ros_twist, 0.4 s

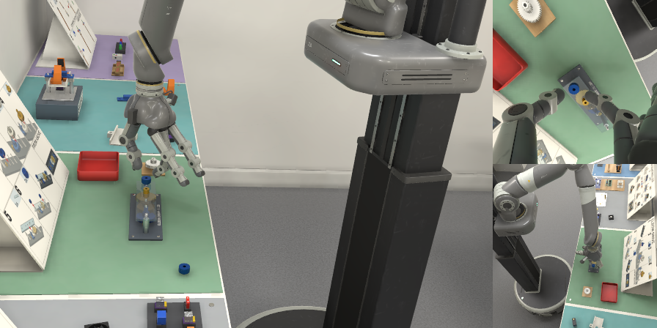R 478 -150 857, 0 1 -100, -64 76 1, 34, tips 0 -30 176, 30 124 157, 0 28 178, -30 124 157. Camera 749 1143 1502, -33 -84 -43, -94 33 10

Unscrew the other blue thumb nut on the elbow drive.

twist: {linear: {x: 0.001, y: 0.000, z: -0.024}, angular: {x: 0.00, y: 0.00, z: 0.00}}
gripper: {position: 0.030}
thumb: {thumb_x: 0.000, thumb_y: 0.009, thumb_z: -0.001}
index: {index_x: 0.000, index_y: 0.000, index_z: 0.000}
middle: {middle_x: 0.000, middle_y: -0.009, middle_z: -0.001}
ring: {ring_x: 0.000, ring_y: 0.000, ring_z: 0.000}
